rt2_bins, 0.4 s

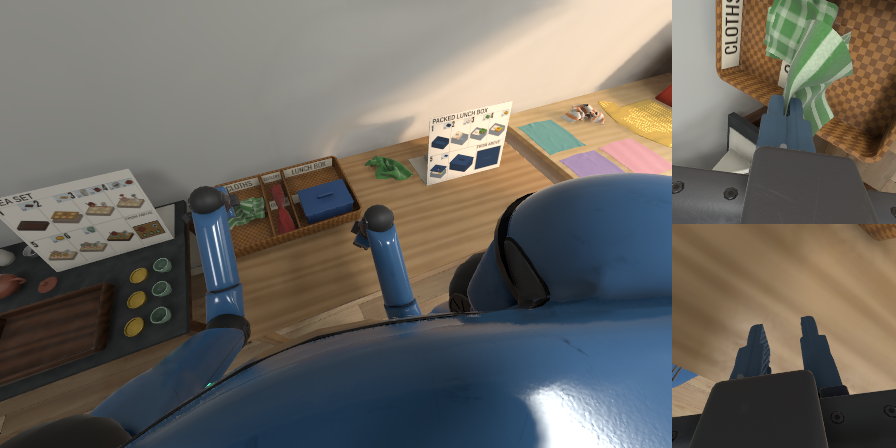R 403 -231 901, 26 1 -97, 69 -70 18, 29. L 646 156 974, 58 0 -82, -82 -1 -58, 3. Base. Camera 94 -24 1597, 49 -18 -85, -35 -94 0

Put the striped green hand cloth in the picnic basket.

0 128 128 128 128 128 128 176 167 128 112 128 121 128 241 128 128 128
